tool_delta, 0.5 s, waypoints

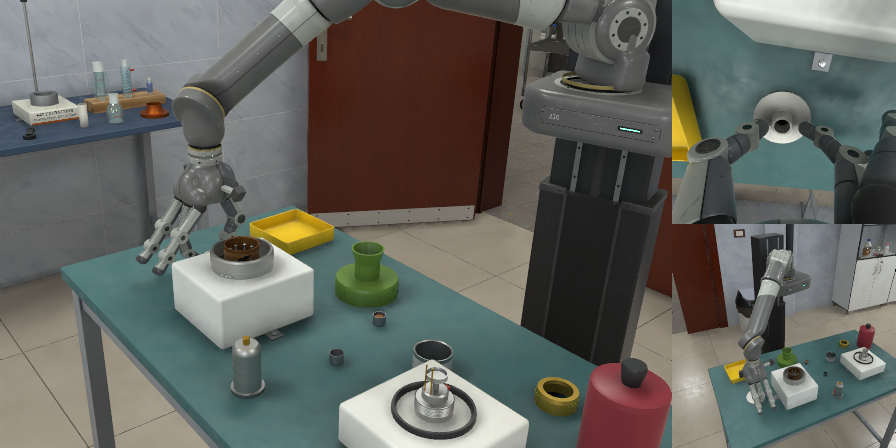R -225 588 1222, 0 100 0, -73 0 -68, 40, tips 0 -33 176, 30 124 158, 0 30 178, -30 121 160. Camera 627, 1 40 92, 100 -2 0

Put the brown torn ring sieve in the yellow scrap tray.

R500500470500500499501t500500500i500500500m500500500r500505496
